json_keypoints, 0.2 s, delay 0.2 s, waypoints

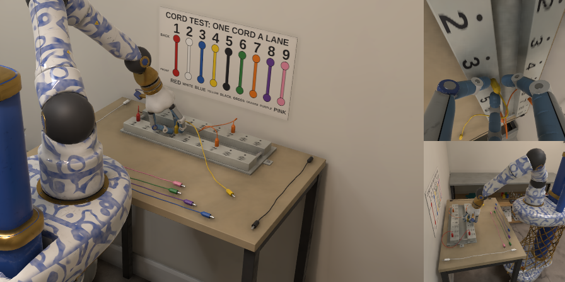R 559 28 51, 31 -30 -90, 67 -60 44, 22, tips 0 -15 143, 17 11 145, -17 11 146. Base. Camera -867 -802 940, 78 39 -49, 47 -88 5
{"arm": {"points": [521.7, 64.0, 158.7, 545.3, 40.0, 41.7, 573.2, 15.1, 59.8], "thumb": [0.0, -15.1, 142.9], "index": [17.1, 11.3, 145.3], "middle": [-17.4, 11.3, 145.7]}, "base": [0.0, 0.0, 0.000]}

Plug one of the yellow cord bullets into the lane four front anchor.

{"arm": {"points": [522.2, 65.1, 170.9, 540.8, 44.2, 51.1, 577.0, 11.6, 74.6], "thumb": [0.0, -27.4, 147.5], "index": [19.6, 11.9, 145.6], "middle": [-19.2, 10.7, 146.6]}, "base": [-0.1, -0.2, 0.000]}
